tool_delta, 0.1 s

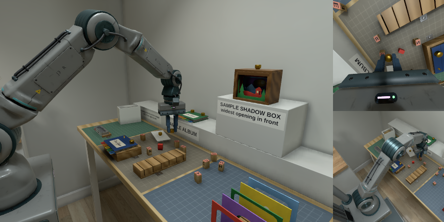R 19 309 825, 0 100 1, -97 1 -25, 20. Base. Camera 408, 0 26 96, 100 2 0

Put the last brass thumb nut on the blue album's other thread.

R479546499499500439481 B500500500
